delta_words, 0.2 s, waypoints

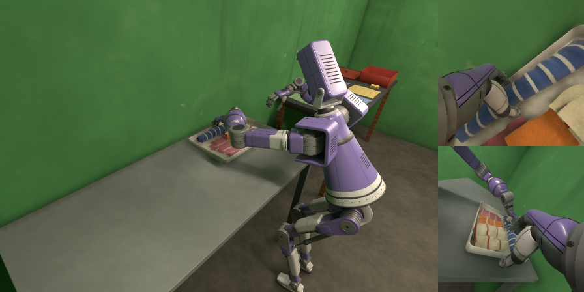R 393 714 1542, -39 90 -20, -79 -44 -42, 73, tips 15 3 125, 21 90 126, 4 91 125, -12 91 122. L 49 835 1431, -12 98 14, 64 18 -75, 50, tips 15 -15 124, 21 -79 125, 4 -80 125, -13 -80 122. Base. Camera 1702, 3 56 83, 100 -5 0

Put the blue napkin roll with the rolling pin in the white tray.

R open 1t500500500i500500500m500499500r500500500 L right 2 up 1 tipaway 0 open 8t500504500i500496500m500497500r500497500 B500500500
